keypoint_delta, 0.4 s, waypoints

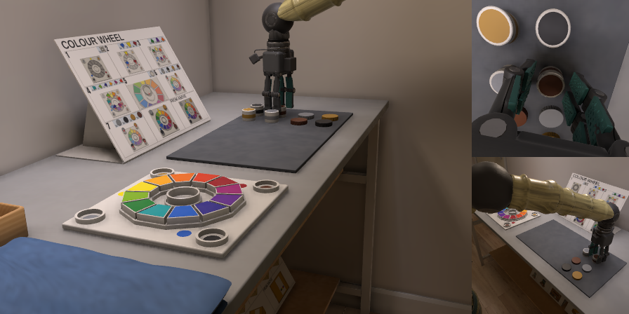R 112 296 1441, 0 100 0, 62 0 78, 50. Camera 343, -1 30 95, 100 3 0

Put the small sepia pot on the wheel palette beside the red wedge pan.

R500500500511501514489501486
